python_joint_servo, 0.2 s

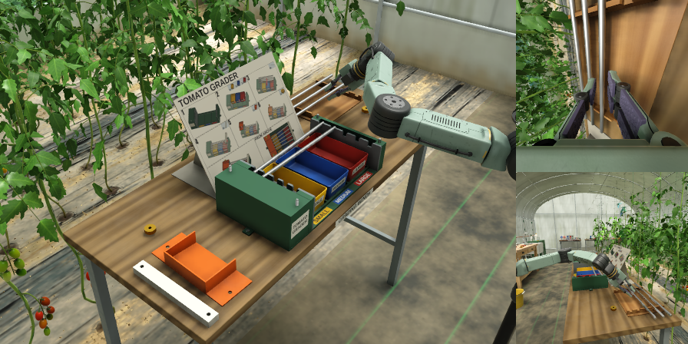R joints -28 98 89 90 120 73 22, 918 -170 66, 67 0 -74, -74 1 -67, 19. Torso joints 606. Base. Camera 43 1311 957, 51 -62 -59, -77 -63 0
arm.servo_j([-0.484, 1.716, 1.554, 1.577, 2.100, 1.270, 0.380])
arm.gripper.move(0.019)
torso.move(0.606)
base.move(0.000, 0.000, 0.000)

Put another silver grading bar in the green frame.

arm.servo_j([-0.465, 1.694, 1.574, 1.530, 2.116, 1.240, 0.397])
